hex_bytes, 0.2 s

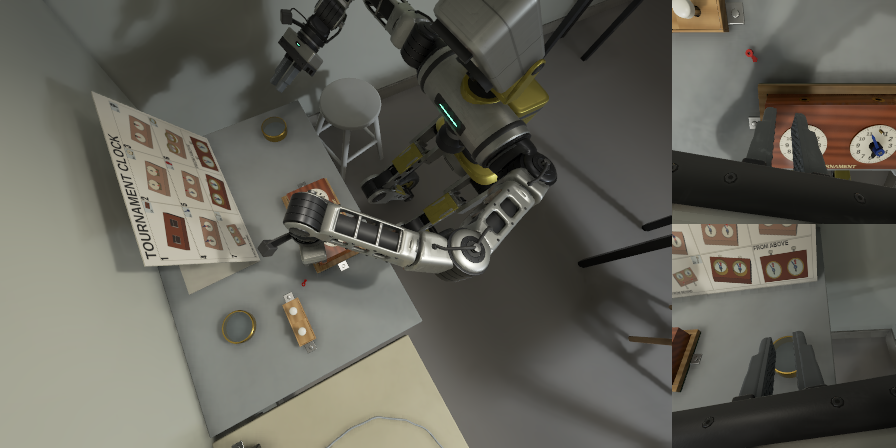R -141 625 616, -65 57 -50, -60 0 80, 19. L -42 669 178, 0 100 -1, -23 1 97, 17. Base. Camera 1578, 2 94 34, 100 -2 0

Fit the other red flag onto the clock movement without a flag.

800800800800800800D2D94764C8577FD7F45ABB03800800800
